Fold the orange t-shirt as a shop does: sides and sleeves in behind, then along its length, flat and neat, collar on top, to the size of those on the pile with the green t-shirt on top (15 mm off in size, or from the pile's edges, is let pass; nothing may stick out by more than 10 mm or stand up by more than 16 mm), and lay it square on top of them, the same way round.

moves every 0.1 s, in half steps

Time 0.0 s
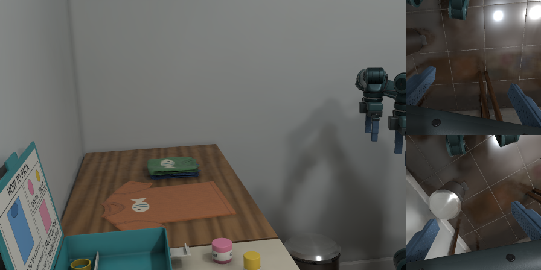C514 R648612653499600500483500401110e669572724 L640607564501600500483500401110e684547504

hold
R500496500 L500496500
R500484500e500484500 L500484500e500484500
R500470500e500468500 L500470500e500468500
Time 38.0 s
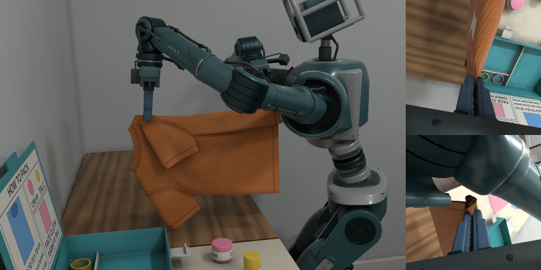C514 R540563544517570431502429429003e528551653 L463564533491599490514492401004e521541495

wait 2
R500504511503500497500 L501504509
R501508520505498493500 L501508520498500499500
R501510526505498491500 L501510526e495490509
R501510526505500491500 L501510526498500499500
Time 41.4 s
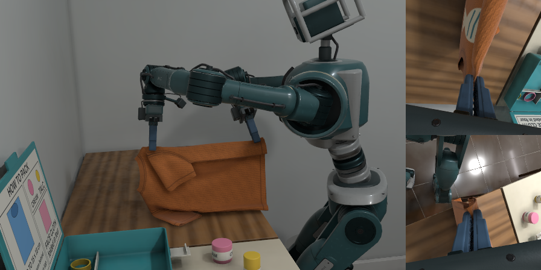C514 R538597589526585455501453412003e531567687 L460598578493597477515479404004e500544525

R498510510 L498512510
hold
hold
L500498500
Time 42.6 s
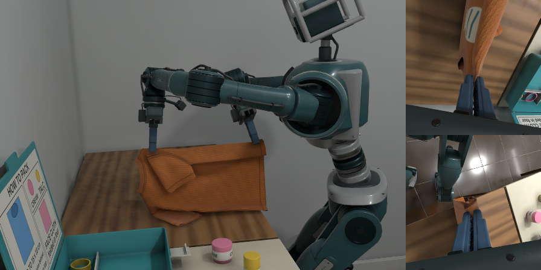C514 R538598591526586456501454411003e531567688 L460599580493597477515478404004e499544526

hold
hold
hold
R499506508 L499504508
R498510516 L498510516
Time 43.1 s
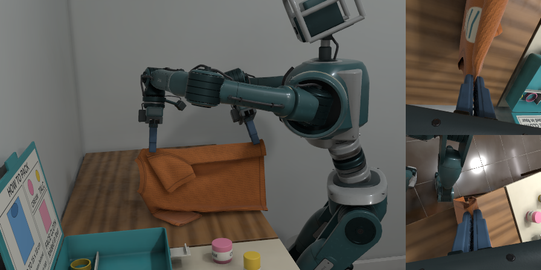C514 R538598591526586456501454411003e532568688 L460599580493597477515478404004e499544527

R496512522 L496512522
R496512522 L497512520e494496521
R499512521501498503500 L497512520
R499512521 L498512523497500501500
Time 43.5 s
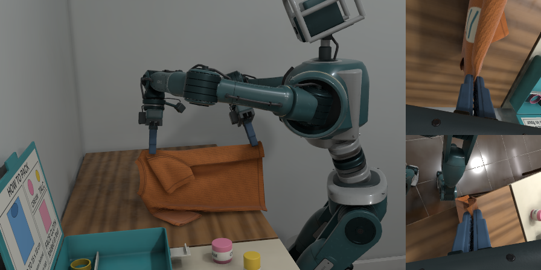C514 R537601596525586456502454411003e534569693 L459602585493597476515478404004e498544531

R499514521 L497514520
R498516523 L497516520
R498516523 L496516522
R496516522501500503500 L497516525499500502500
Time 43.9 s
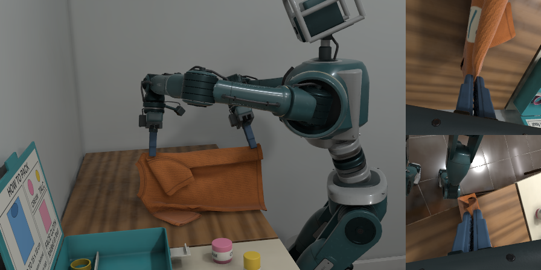C514 R536604601525586457503455411003e536572697 L458605590492597475516477404004e496546536

R495518524 L497516525
R497518525501500503500 L497518525
R497520525 L495520526
R497522525501500503500 L497522526499500502500
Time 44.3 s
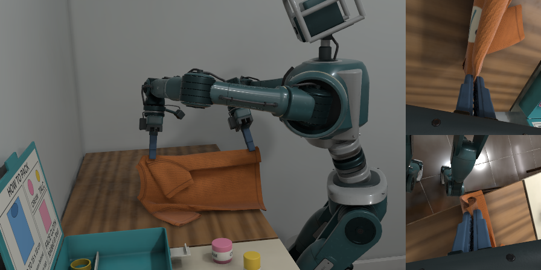C514 R535608606523587457503455411003e539574702 L458609595492596475516476404004e495548541

R497522526 L497522526
R497522525504500501500 L497522526
R497524525504500501500 L497524526
R497526526503500503500e517500523 L495526526
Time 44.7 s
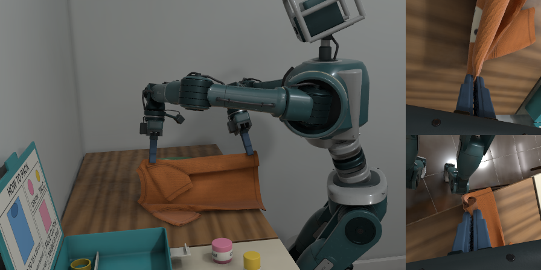C514 R535613611522588458504457410003e543576706 L457614601491596475516476404004e494551547

R498528529 L497526526499500502500
R497526526501498503500 L497528526
R497528525503498503500 L495528526501500503500
R497528525 L495528526
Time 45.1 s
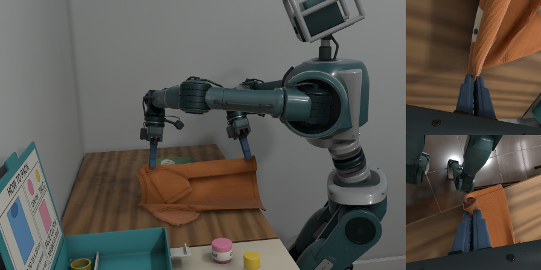C514 R534619617520589460506458409003e546577710 L456620607490596475517476404004e493554553

R499528525504500501500 L497528525
R497528526503500503500 L497526526
R497526525 L497526525
R497526525503500503500 L497526525
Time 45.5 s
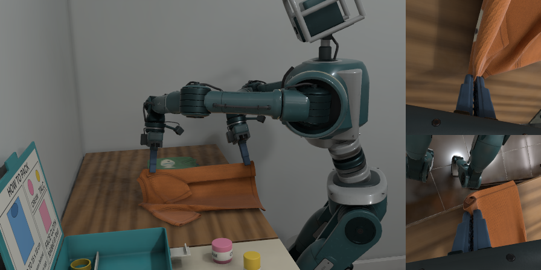C514 R533625623519590461507459409003e550579714 L455626612490596475517477404004e494558560

R498526523503500503500 L498528523
R496526522503500503500 L496526522e503512531
R496524522502500505500 L496524522e505510532
R496524522502500505500 L496524522
